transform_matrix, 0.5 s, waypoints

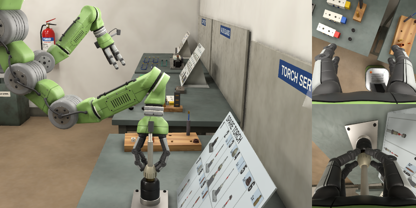R 475 -491 899, -13 -28 -95, 90 -44 0, 9, tips 18 -15 146, 18 10 145, -18 24 147, -18 -24 147. L 536 273 1095, 46 0 -89, 0 -100 0, 126, tips 18 74 147, 18 -74 147, -18 -74 147, -18 74 147. Base. Camera 177 -1447 1363, 30 92 -26, 95 -31 1
right matrix: 0.419 0.898 -0.132 0.475 0.855 -0.439 -0.276 -0.491 -0.306 0.003 -0.952 0.899; gripper: 0.009; thumb: 0.018 -0.015 0.146; index: 0.018 0.010 0.145; middle: -0.018 0.024 0.147; ring: -0.018 -0.024 0.147
left matrix: 0.888 -0.004 0.459 0.536 -0.005 -1.000 0.001 0.273 0.459 -0.003 -0.888 1.095; gripper: 0.126; thumb: 0.018 0.074 0.147; index: 0.018 -0.074 0.147; middle: -0.018 -0.074 0.147; ring: -0.018 0.074 0.147
base: 0.000 0.000 0.000

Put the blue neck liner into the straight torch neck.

right matrix: -0.426 0.902 0.062 0.459 0.891 0.431 -0.145 -0.491 -0.157 -0.007 -0.988 0.971; gripper: 0.023; thumb: 0.018 -0.019 0.147; index: 0.018 0.019 0.147; middle: -0.018 0.019 0.147; ring: -0.018 -0.019 0.147
left matrix: 0.888 -0.004 0.461 0.535 -0.004 -1.000 0.000 0.273 0.461 -0.002 -0.888 1.096
